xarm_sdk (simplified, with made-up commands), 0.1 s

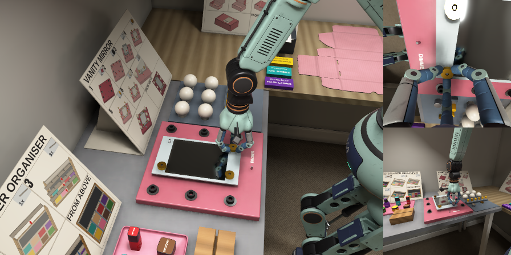R 410 54 54, 0 -1 -100, 91 -42 0, 19, tips 0 -18 145, 16 8 146, -15 8 145. Base. Camera 407 822 841, 12 -72 -68, -99 -17 1
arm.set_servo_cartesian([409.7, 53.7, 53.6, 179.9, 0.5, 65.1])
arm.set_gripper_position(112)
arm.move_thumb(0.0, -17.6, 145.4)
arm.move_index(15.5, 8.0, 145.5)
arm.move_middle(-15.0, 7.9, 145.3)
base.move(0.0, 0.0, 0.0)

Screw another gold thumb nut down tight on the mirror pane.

arm.set_servo_cartesian([411.2, 53.4, 53.7, 179.7, 0.0, 37.6])
arm.set_gripper_position(25)
arm.move_thumb(0.0, -2.4, 138.0)
arm.move_index(-4.5, -1.0, 134.5)
arm.move_middle(4.1, -1.1, 134.3)
